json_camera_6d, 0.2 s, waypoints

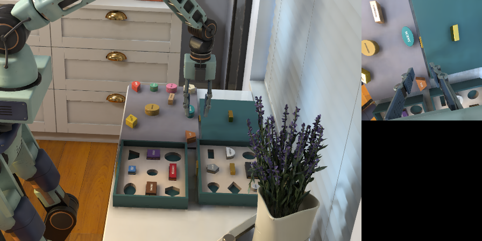R 51 -35 1907, -5 86 51, 100 3 3, 46. Base. Camera 1015, 5 -86 -51
{"arm": {"position": [0.051, -0.035, 1.907], "rotation": [-0.011, -0.511, 0.860, 0.999, 0.034, 0.033], "gripper": 0.046}, "base": [0.000, 0.000, 0.000]}

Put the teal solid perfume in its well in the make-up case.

{"arm": {"position": [0.042, -0.062, 1.951], "rotation": [-0.011, -0.514, 0.858, 0.999, 0.033, 0.033], "gripper": 0.046}, "base": [0.000, 0.000, 0.000]}
